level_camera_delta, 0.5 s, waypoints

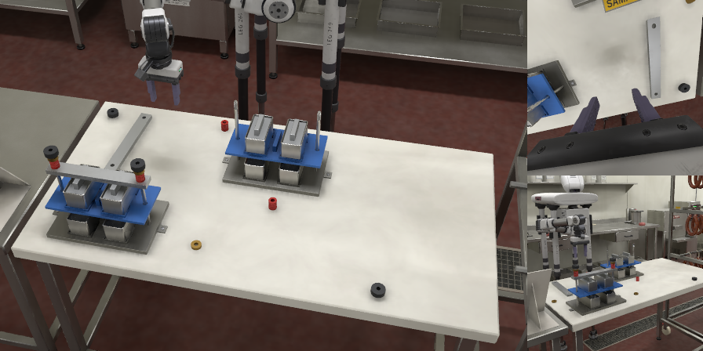R -287 1138 1501, 0 100 0, -97 0 26, 58. Base. Camera 2140, -1 69 72, 100 1 0

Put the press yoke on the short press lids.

R366637539500503500500 B500500500
